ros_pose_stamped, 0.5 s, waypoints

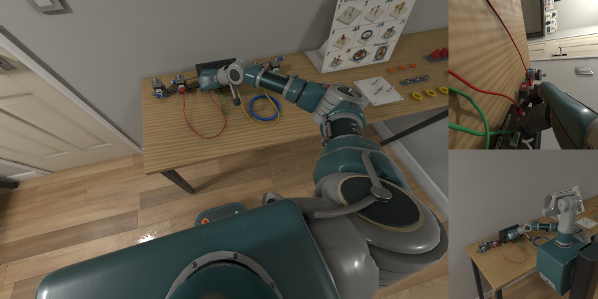R 670 -95 53, 68 -1 -74, 3 100 2, 4, tips 15 34 125, 16 59 125, 7 45 63, -10 43 56, -22 42 51. Base. Camera 112 -20 563, 40 -11 -91, -27 -96 0
pose: {position: {x: 0.6700, y: -0.0953, z: 0.0531}, orientation: {x: 0.019, y: 0.932, z: 0.003, w: 0.362}}
gripper: {position: 0.0037}
thumb: {thumb_x: 0.0153, thumb_y: 0.0337, thumb_z: 0.1247}
index: {index_x: 0.0157, index_y: 0.0592, index_z: 0.1251}
middle: {middle_x: 0.0068, middle_y: 0.0454, middle_z: 0.0626}
ring: {ring_x: -0.0098, ring_y: 0.0431, ring_z: 0.0560}
little: {little_x: -0.0219, little_y: 0.0421, little_z: 0.0507}
base: {forward: 0.0000, left: 0.0000, turn_left: 0.000}

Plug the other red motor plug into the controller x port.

pose: {position: {x: 0.6782, y: -0.0951, z: 0.0535}, orientation: {x: 0.019, y: 0.932, z: 0.003, w: 0.363}}
gripper: {position: 0.0000}
thumb: {thumb_x: 0.0167, thumb_y: 0.0491, thumb_z: 0.1201}
index: {index_x: 0.0185, index_y: 0.0437, index_z: 0.1195}
middle: {middle_x: 0.0067, middle_y: 0.0455, middle_z: 0.0626}
ring: {ring_x: -0.0100, ring_y: 0.0429, ring_z: 0.0559}
little: {little_x: -0.0216, little_y: 0.0421, little_z: 0.0506}
base: {forward: 0.0002, left: 0.0000, turn_left: 0.000}
